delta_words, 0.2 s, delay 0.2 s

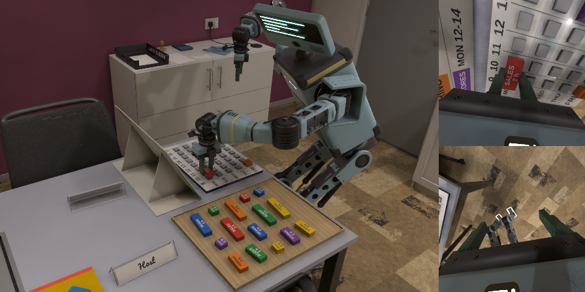R 128 715 2004, 1 100 -1, 16 1 99, 110. L -18 897 1376, 1 100 0, 82 -1 58, 30. Base. Camera 945, 2 50 87, 100 -4 0

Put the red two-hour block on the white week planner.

R right 0 L right 1 down 16 near 1 close 10 B500500500
